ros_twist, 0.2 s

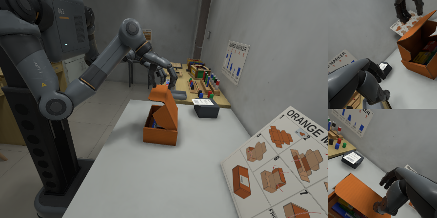R 513 -106 1037, 11 -2 -99, 99 -4 11, 48, tips 17 15 124, 26 79 125, 6 79 125, -15 79 121. L 487 166 953, 31 -10 -95, -89 34 -32, 31, tips 17 -22 123, 26 -69 124, 6 -69 125, -13 -40 67. Base. Camera 518 -720 1249, 2 88 -47, 100 2 8

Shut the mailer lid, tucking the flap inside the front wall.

right_twist: {linear: {x: 0.006, y: 0.084, z: -0.032}, angular: {x: 0.00, y: 0.00, z: 0.00}}
right_gripper: {position: 0.047}
right_thumb: {thumb_x: 0.000, thumb_y: 0.000, thumb_z: 0.000}
right_index: {index_x: -0.001, index_y: -0.007, index_z: 0.000}
right_middle: {middle_x: 0.000, middle_y: 0.000, middle_z: 0.000}
right_ring: {ring_x: 0.000, ring_y: 0.000, ring_z: 0.000}
left_twist: {linear: {x: 0.000, y: 0.000, z: 0.000}, angular: {x: 0.00, y: 0.00, z: 0.00}}
left_gripper: {position: 0.029}
left_thumb: {thumb_x: 0.000, thumb_y: 0.000, thumb_z: 0.000}
left_index: {index_x: 0.000, index_y: 0.000, index_z: 0.000}
left_middle: {middle_x: 0.000, middle_y: 0.000, middle_z: 0.000}
left_ring: {ring_x: 0.000, ring_y: -0.006, ring_z: 0.000}
cmd_vel: {linear: {x: 0.000, y: 0.000}, angular: {z: 0.00}}
